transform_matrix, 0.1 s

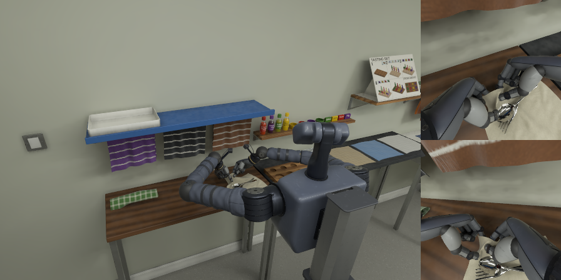R 614 68 918, -28 68 -68, 95 8 -31, 0, tips 15 42 122, 17 53 124, 6 45 63, -10 43 56, -22 42 51. L 601 98 906, -33 -48 -81, -94 7 34, 10, tips 15 -28 124, 15 -64 125, 6 -43 74, -10 -40 66, -21 -39 60. Base. Camera -568 616 1816, 84 -29 -45, -32 -95 -1
right matrix: 0.157 0.947 -0.279 0.614 0.728 0.080 0.681 0.068 0.668 -0.310 -0.677 0.918; gripper: 0.000; thumb: 0.015 0.042 0.122; index: 0.017 0.053 0.124; middle: 0.006 0.045 0.063; ring: -0.010 0.043 0.056; little: -0.022 0.042 0.051
left matrix: 0.108 -0.937 -0.333 0.601 -0.877 0.069 -0.476 0.098 0.469 0.344 -0.814 0.906; gripper: 0.010; thumb: 0.015 -0.028 0.124; index: 0.015 -0.064 0.125; middle: 0.006 -0.043 0.074; ring: -0.010 -0.040 0.066; little: -0.021 -0.039 0.060
base: 0.000 0.000 0.000

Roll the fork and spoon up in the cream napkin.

right matrix: 0.157 0.947 -0.279 0.614 0.727 0.080 0.681 0.068 0.668 -0.310 -0.676 0.918; thumb: 0.018 0.065 0.111; index: 0.022 0.030 0.111; ring: -0.011 0.043 0.056; little: -0.021 0.041 0.052
left matrix: 0.107 -0.937 -0.333 0.603 -0.877 0.069 -0.476 0.098 0.469 0.343 -0.814 0.906; gripper: 0.005; thumb: 0.015 -0.032 0.124; index: 0.016 -0.061 0.125; ring: -0.010 -0.041 0.066; little: -0.020 -0.039 0.060
